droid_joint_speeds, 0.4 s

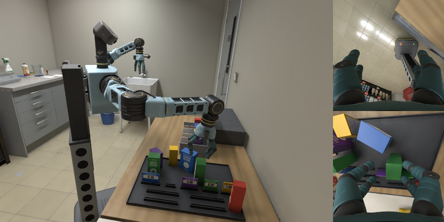R joints 65 92 -66 85 -85 95 -153, 367 -557 1000, -10 8 -99, 83 -55 -13, 55, tips 19 -36 131, 19 36 131, -19 36 131, -19 -35 131. L joints 144 73 -111 104 -67 115 -56, 381 359 1221, 0 0 -100, 0 -100 0, 112, tips 19 66 131, 19 -66 131, -19 -66 131, -19 66 131. Torso joints 732. Base. Camera -73 -1109 1431, 41 85 -34, 90 -42 4

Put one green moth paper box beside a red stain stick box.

[-0.02, -0.04, 0.00, -0.10, -0.01, -0.01, -0.08, 0.51, 0.000, 0.000, 0.000, 0.000, 0.000, 0.000, 0.000, 0.000, 0.000, 0.000, 0.000, 0.000, 0.00, 0.00, 0.00, 0.00, 0.00, 0.00, 0.00, 0.00, 0.000, 0.000, 0.000, 0.000, 0.000, 0.000, 0.000, 0.000, 0.000, 0.000, 0.000, 0.000, 0.000, 0.000, 0.000, 0.000]
